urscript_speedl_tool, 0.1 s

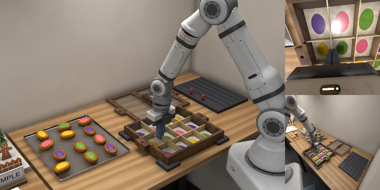R 81 831 1258, 0 100 0, 79 0 62, 2. Base. Camera 869, 1 46 89, 100 -1 0

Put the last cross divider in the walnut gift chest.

speedl(in_tool([0.002, -0.001, 0.035, 0.00, 0.00, 0.00]), a=5)
rq_move(255)
set_base([0.000, 0.000, 0.00])
